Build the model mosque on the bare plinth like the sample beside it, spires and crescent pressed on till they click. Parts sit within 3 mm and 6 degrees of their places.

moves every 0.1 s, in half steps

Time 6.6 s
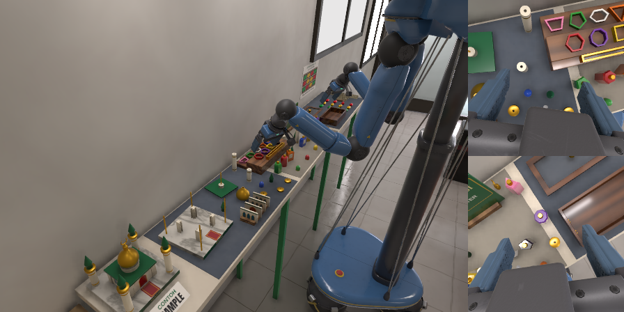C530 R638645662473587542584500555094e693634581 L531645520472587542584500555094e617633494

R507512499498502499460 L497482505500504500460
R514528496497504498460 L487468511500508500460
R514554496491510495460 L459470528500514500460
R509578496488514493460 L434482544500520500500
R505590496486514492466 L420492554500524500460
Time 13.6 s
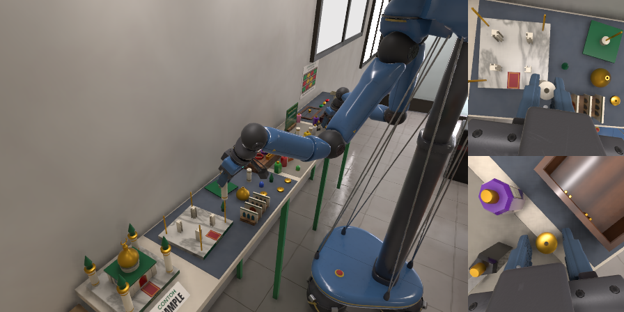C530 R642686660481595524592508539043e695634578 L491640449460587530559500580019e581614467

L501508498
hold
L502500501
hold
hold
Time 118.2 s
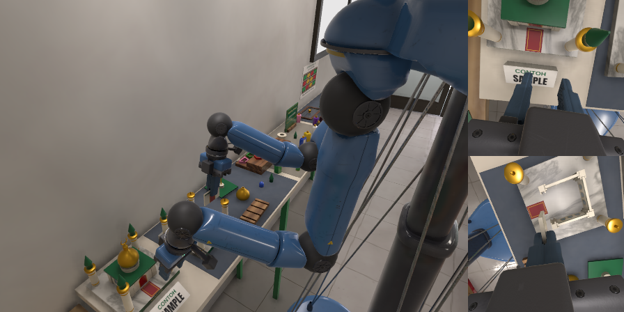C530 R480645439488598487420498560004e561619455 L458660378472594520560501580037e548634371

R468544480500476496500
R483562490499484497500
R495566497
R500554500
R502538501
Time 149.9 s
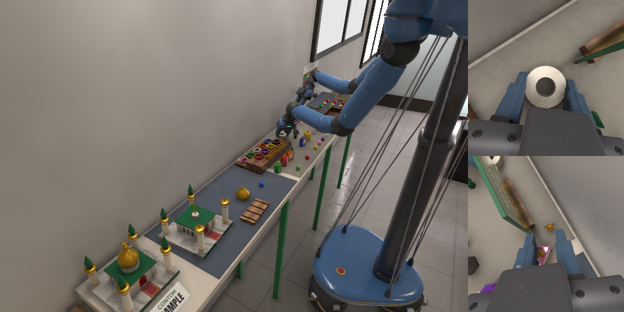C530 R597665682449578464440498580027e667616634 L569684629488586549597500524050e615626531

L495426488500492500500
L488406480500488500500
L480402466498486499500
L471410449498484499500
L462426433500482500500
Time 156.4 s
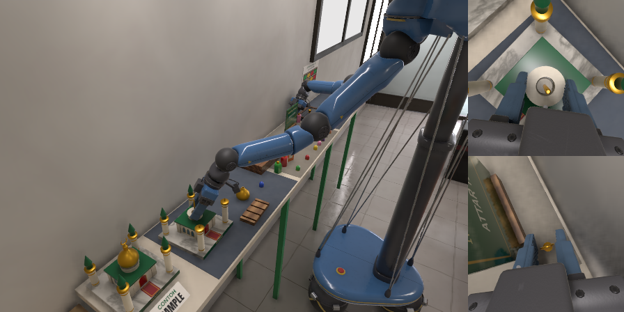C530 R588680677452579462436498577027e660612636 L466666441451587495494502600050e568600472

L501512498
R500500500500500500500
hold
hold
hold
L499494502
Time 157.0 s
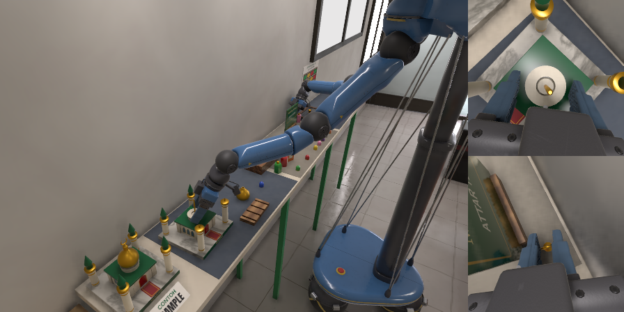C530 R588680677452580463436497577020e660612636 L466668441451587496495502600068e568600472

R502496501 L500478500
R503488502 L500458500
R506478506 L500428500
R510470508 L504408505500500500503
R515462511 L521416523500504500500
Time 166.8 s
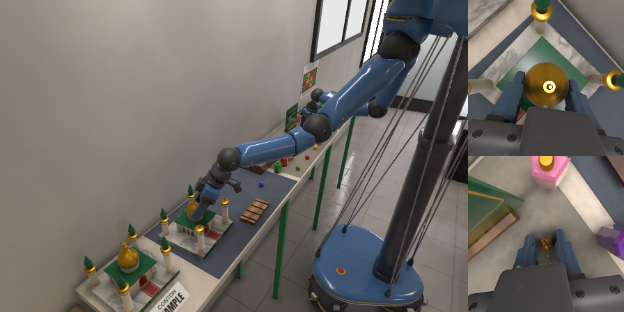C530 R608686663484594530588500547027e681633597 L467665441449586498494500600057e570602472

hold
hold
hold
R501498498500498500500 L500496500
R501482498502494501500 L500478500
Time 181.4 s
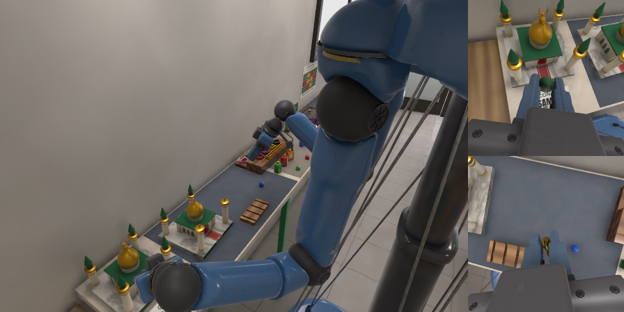C530 R516644495451587509517499599013e606634458 L451643363457564563582500557019e542634362

hold
R500498500
R491490491500494500500
R479482477499488497500
R459484454500480496500
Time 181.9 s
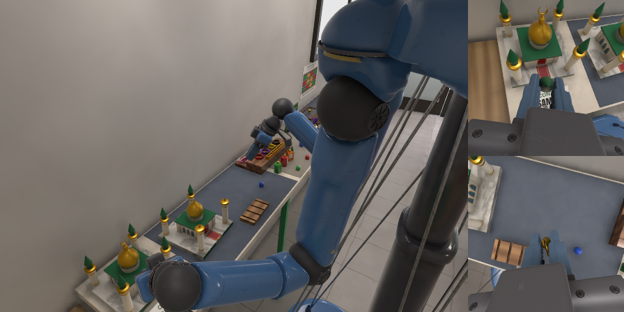C530 R514642493452587507513499599013e603634459 L452642363456564563582500557019e542634362

R443492438500470496500
R439498434498466495500
R440500435498466495500
R446500438500466496500
R446500440500464496500
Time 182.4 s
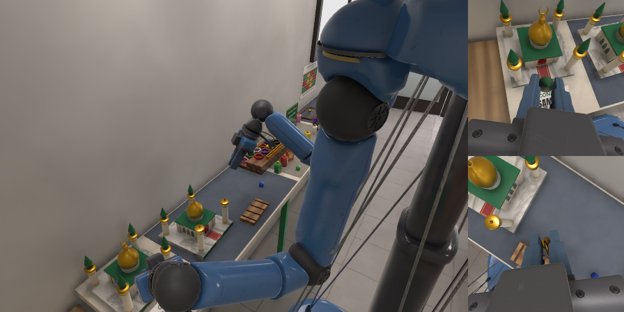C530 R497642474457590492479499598013e589632462 L451642363457564563582500557019e542634362

R448498441500464496500
R450498442501466494500
R450500442501466494500
R447500443502466497500
R447500443502466497500
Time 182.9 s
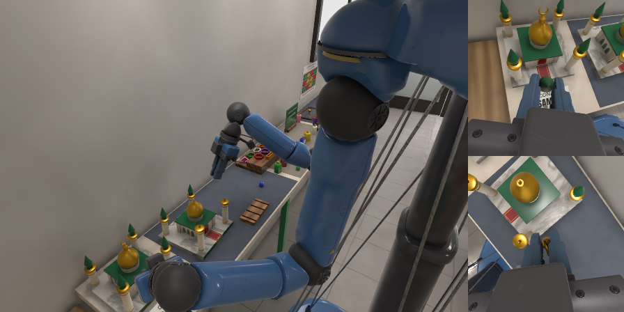C530 R482642458467592481448499585013e573627461 L451642363457564563582500557019e542634362

R446498440502466497500
R447498438504468497500
R448502441504470497500
R454512451502474497500
R466522463502478497500
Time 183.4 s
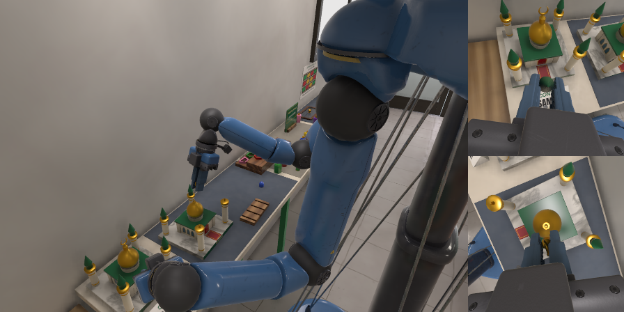C530 R468644443477594475426500567013e557619457 L451642363457564563582500557019e542634362

R482524479503486499500
R495520493502492501500
R500510500
hold
hold
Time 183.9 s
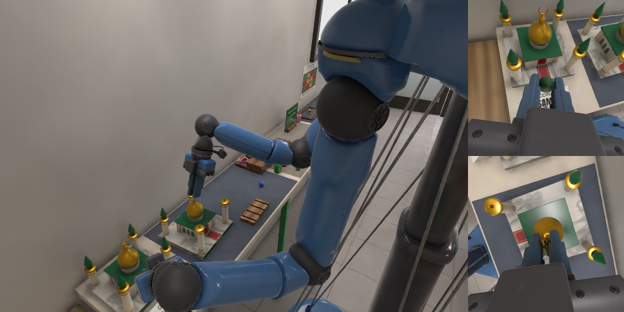C530 R467647441478594475422499563013e555617456 L452642363457564563582500557019e542634362

R500500500
hold
R500506500498504499500
R499512502498506499500
R499512502
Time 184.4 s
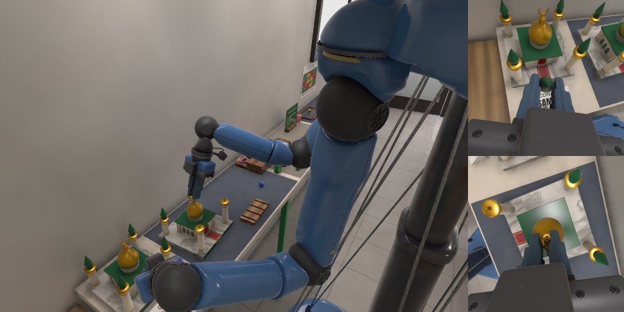C530 R466649441478594474424500565013e556617456 L452642363457564563582500557019e542634362

R500508500500502500500
R499506497
R499506497
R498506499
R500508500
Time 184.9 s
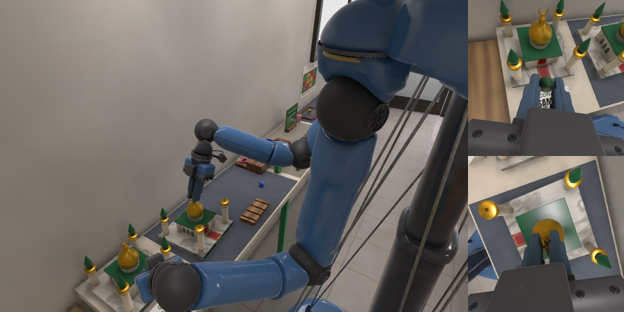C530 R466651441478594475424500565013e556618456 L451642363457564563582500557019e542634362

R502508501
R502508501
hold
hold
R500506500
R500508500
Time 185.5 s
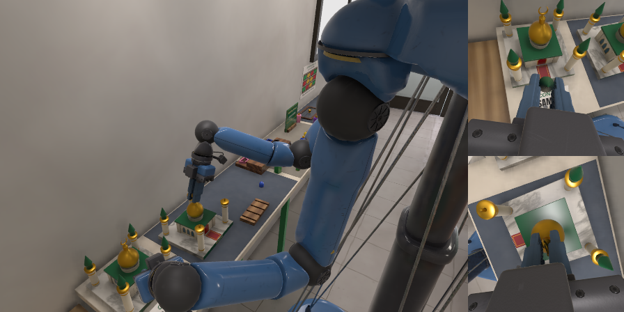C530 R466652441478594474424500565013e556618456 L452642363457564563582500557019e542634362

R500512500
R500516500
R499518497
R499522497
R499526497
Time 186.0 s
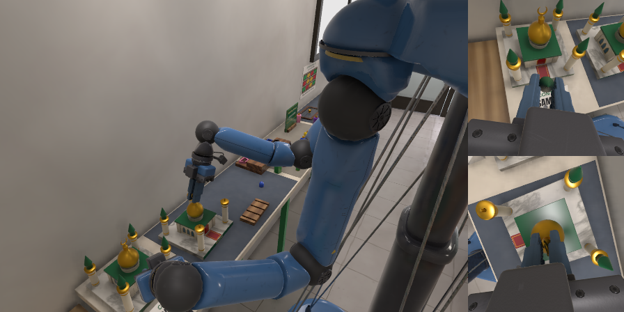C530 R466652441477594474424499565013e556618456 L452642363456564563582500557019e542634362

R499528497
hold
hold
R500518500
R500510500
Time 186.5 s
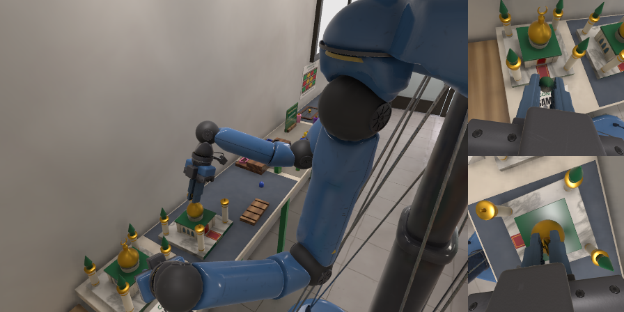C530 R466652441477594474424499565013e556618456 L452642363456564563582500557019e542634362

R502506501
R502502501
R502500501
hold
hold
R502500501500500500514
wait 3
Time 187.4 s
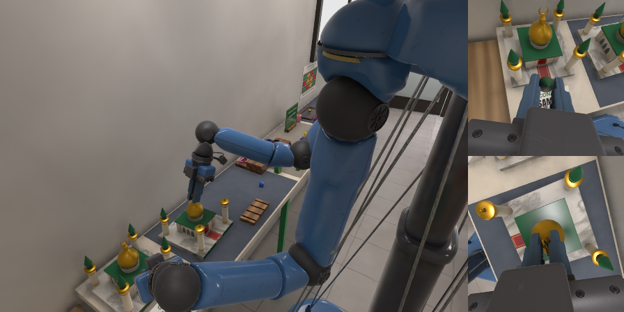C530 R466653441477594474424500565018e557618456 L451642363457564563582500557019e542634362

hold
hold
R500488500 L504494509498500499500
R498468499 L509484521497502498500
R507448508500502500507 L519484547493504496500
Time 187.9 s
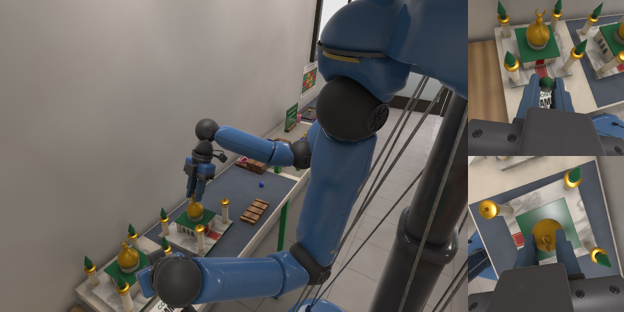C530 R466651441478594475424500565027e556618456 L452642364457565563582500557019e542634363

R520438525500506500500 L532492578490508492500
R537448548499510502500 L539498598487510490500
R554474571497514505500 L541500603484510491500
R563494583497516505500 L543502604484510491500
R565500584499518506500 L544502602484510491500
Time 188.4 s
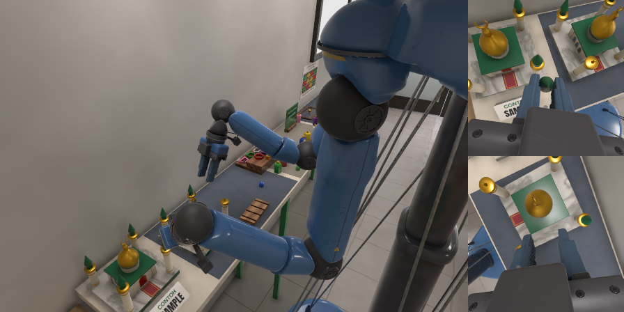C530 R477639456472593476432498573034e564623462 L463640390468577556587500549019e551634366

R563502583500518509500 L541504599484512491500
R563502583500520509500 L540508596486510492500
R563500583501520507500 L534518583488508493500
R563500583501520507500 L525534562490508494500
R564500586500522509500 L515540538493506496500
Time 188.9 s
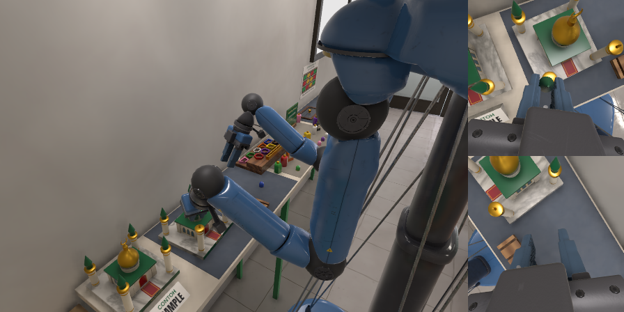C530 R495639479460590482447494585034e582630466 L472645414478585547591501542019e552634366

R564500586501522507500 L507534516497502498500
R563498583501522507500 L503520502
R563498583502522508500 L500508500
R564500586503524506500
R564500586503524504500
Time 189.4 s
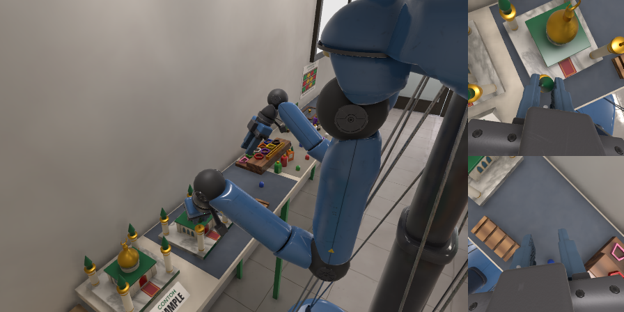C530 R513639503450586492467490594034e595633467 L473650416479586546591501541019e553634365

R564500586501524503500
R564500586501524503500
R566502587502524501500
R566500587500524500500
R566500587500524500500
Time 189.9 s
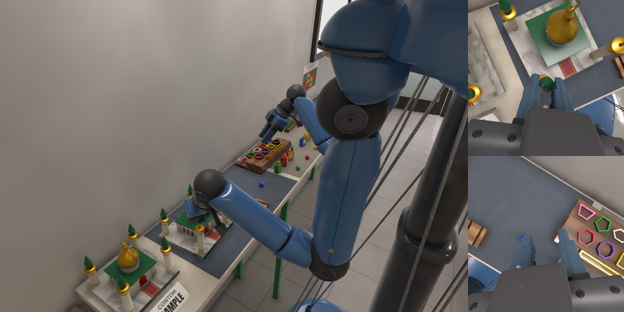C530 R532639526448585504489489599034e600633469 L473650416479586546591501541019e553634365

R567500585500524500500
R567500585498524499500
R566502587497522498500
R566504587497522498500
R567506585497522498500
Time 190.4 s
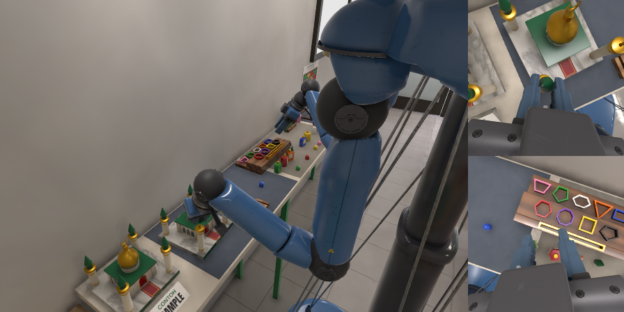C530 R548639548449585512509491599034e601631478 L473650416479586546591501541019e553634365

R565514584497522498500
R566524583496522500500
R562538578496522500500
R557554571496520500500
R548568561496518500500
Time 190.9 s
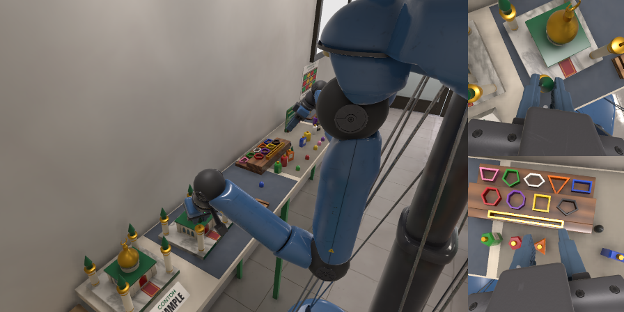C530 R566646570453586518529496596034e605629488 L473650416479586546591501541019e553634365

R537582548497518498500
R525582533498516499500
R514574517498514499500
R505560507500510500500
R501542503500506500500
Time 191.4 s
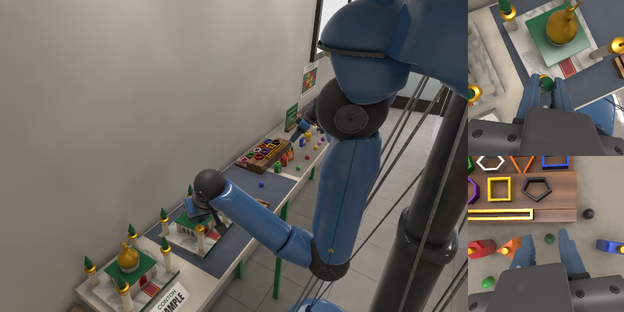C530 R574667580456587522543499590034e606629488 L473650416479586546591501541019e553634365

R500524500
hold
hold
hold
R500500500 L501502498497502505500
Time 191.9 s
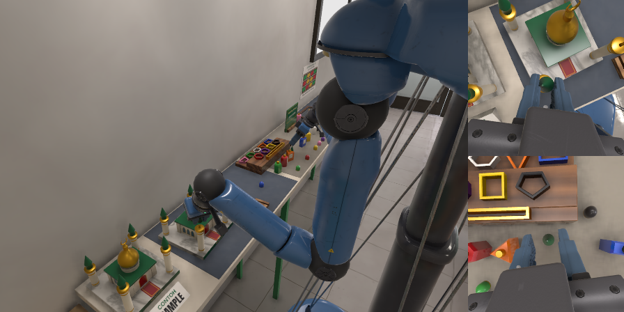C530 R574671580456587522544499590034e606629488 L473650416479586546591501541019e553634365

L501504498493502512500
L501506498492502514500
L501506498492500514500
L501506498492500514500
L501506498492502514500
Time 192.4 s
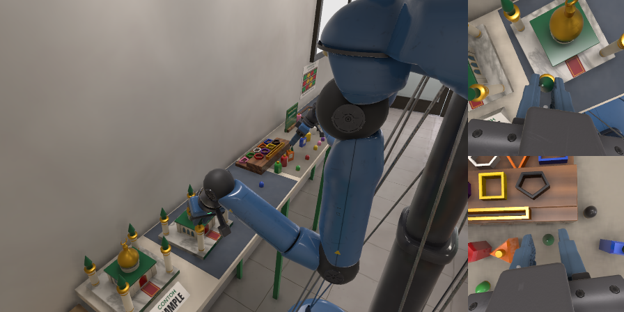C530 R574671580456587522544499590034e606629488 L474652416469586540591514539019e558634362

L500506500495502509500
L500508500
L499508502
L498508503
L499506502
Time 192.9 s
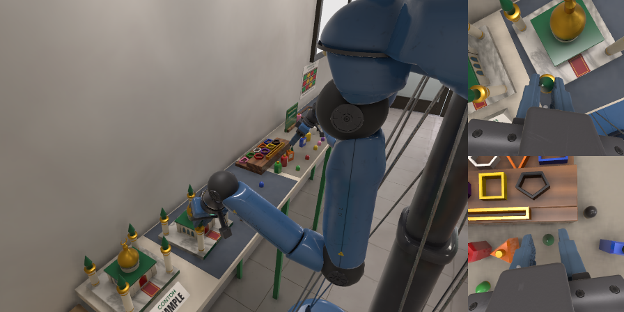C530 R574671580456587522544499590034e606629488 L473654416466586538591519538019e560634361

L500506500
L501510498
L503510499
L502506501
L502502501500500500500
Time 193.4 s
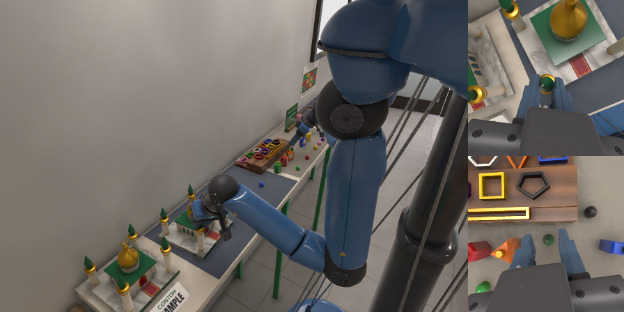C530 R574671580456587522544499590034e606629488 L473656416466586538590519538019e561633361

hold
hold
R503518499499502502500 L500506500
R505536498 L499508502
R505548498 L499510502
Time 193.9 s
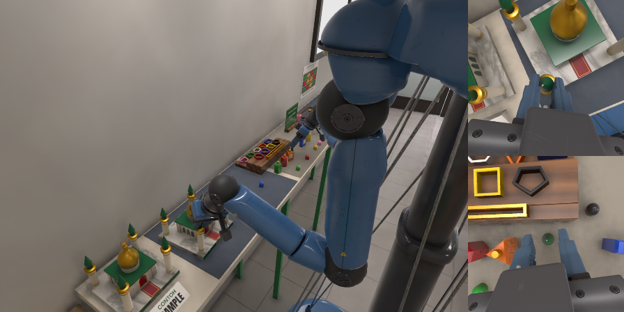C530 R575675580455587522545500589034e606629487 L473656416465585539590520538019e561633361

R502552501 L499514502
R498542499 L498516503
R497526501 L498518503
R497512501 L498522503
L497524505
